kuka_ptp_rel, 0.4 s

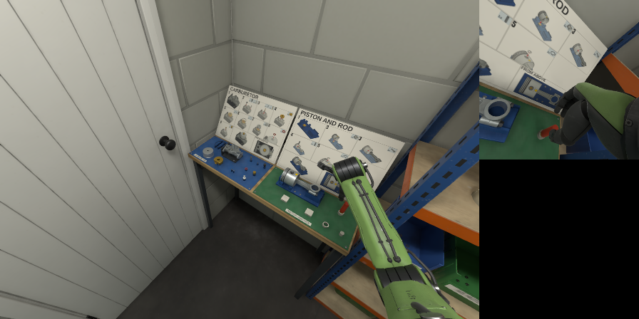R joints 17 36 94 -96 55, 493 -471 110, -10 -6 -99, 46 -89 1, 33, tips 15 23 124, 24 71 125, 6 72 125, -10 40 65. Torso joints 827. Base. Camera 131 -13 703, 71 -11 -69, -15 -99 0

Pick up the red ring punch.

PTP_REL {A1 -1.69, A2 1.70, A3 1.81, A4 -1.81, A5 3.09}
GRIP(36.5)
SET_thumb({thumb_x -0.5, thumb_y -2.2, thumb_z 0.2})
SET_index({index_x 0.0, index_y 0.9, index_z 0.1})
SET_ring({ring_x 0.0, ring_y 0.4, ring_z 1.0})
